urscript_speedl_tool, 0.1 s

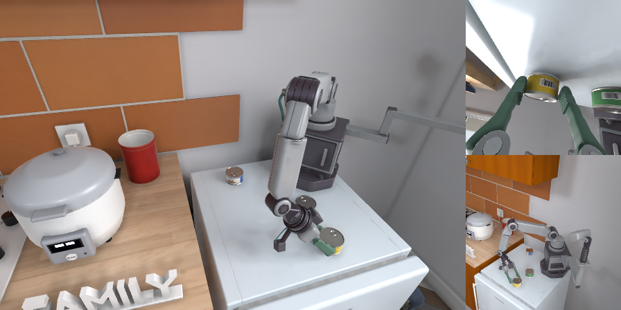R 255 588 461, 66 74 12, -19 1 98, 57. Camera 627, 1 56 83, 100 -2 0

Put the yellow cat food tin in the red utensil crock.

speedl(in_tool([-0.081, 0.031, -0.161, -0.03, 0.13, -0.15]), a=5)
rq_move(133)
